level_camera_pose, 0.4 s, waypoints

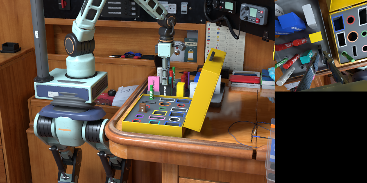R 124 620 1883, 0 100 0, -27 0 -96, 21. Base. Camera 720, 0 34 94, 100 1 0
R531655721500600500473500404021 B500500500

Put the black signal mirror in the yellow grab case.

R531660721500600500473500404021
